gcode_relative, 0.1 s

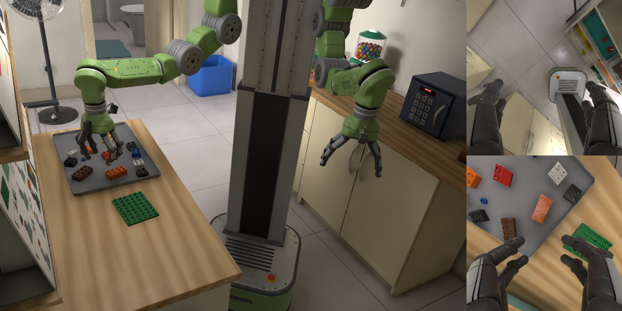R 442 -425 118, -1 1 -100, 10 99 1, 58, tips 18 -38 147, 18 36 147, -18 36 147, -18 -36 147. L 354 292 205, 0 0 -100, 0 -100 0, 126, tips 18 74 147, 18 -74 147, -18 -74 147, -18 74 147. Base. Camera 1341 169 781, -83 -18 -53, -25 96 7

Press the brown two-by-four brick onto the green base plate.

T1 G91 G1 X-3.6 Y-20.9 Z-13.7 A0.2 B-0.1 C-0.5 S58.9
